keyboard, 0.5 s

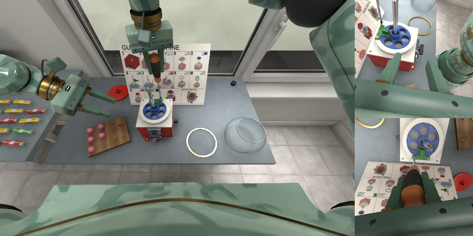R -71 256 339, -1 100 0, -96 -1 -29, 29. L -228 321 230, 80 60 -1, -1 0 -100, 46. Base. Head 0 60. Camera 557, 0 86 50, 100 0 0

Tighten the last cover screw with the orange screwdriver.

R> w2 q60 x10
